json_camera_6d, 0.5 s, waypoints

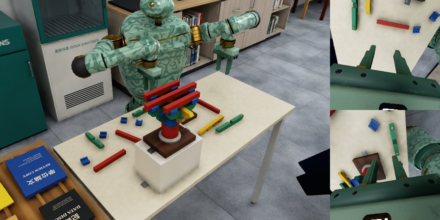R -73 -95 1334, -3 82 57, -66 -45 60, 34. L 275 -191 1384, -4 82 57, -67 -45 60, 45. Base. Camera 1642, 3 -82 -57
{"right": {"position": [-0.073, -0.095, 1.334], "rotation": [-0.747, 0.360, -0.559, -0.664, -0.448, 0.599], "gripper": 0.034}, "left": {"position": [0.275, -0.191, 1.384], "rotation": [-0.746, 0.356, -0.563, -0.665, -0.447, 0.598], "gripper": 0.045}, "base": [0.000, 0.000, 0.000]}

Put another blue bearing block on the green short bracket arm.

{"right": {"position": [-0.170, -0.072, 1.296], "rotation": [-0.746, 0.358, -0.561, -0.664, -0.451, 0.596], "gripper": 0.034}, "left": {"position": [0.146, -0.198, 1.437], "rotation": [-0.844, 0.279, -0.458, -0.534, -0.502, 0.680], "gripper": 0.045}, "base": [0.000, 0.000, 0.000]}
